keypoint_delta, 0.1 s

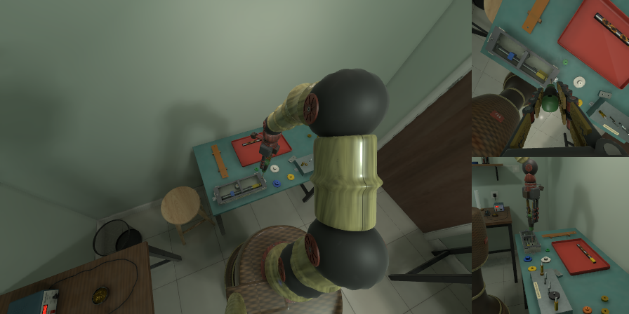R 147 780 479, -1 100 -2, 53 2 84, 31. Base. Camera 1745, 0 83 55, 100 0 0

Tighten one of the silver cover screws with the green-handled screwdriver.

R504502501507501537491499471 B500500500
